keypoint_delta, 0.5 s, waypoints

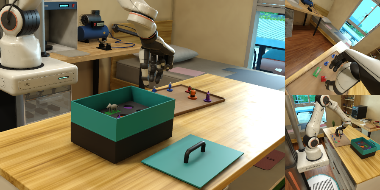R 54 367 1338, 2 100 3, 47 -3 88, 46, tips 21 33 177, 34 100 178, 9 100 178, -14 56 94, -30 55 84. Base. Camera 1314, 2 31 95, 100 -6 0

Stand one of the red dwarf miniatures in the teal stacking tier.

R500511500504501506499499498t500500500i500500500r500500500l500500500 B500500500
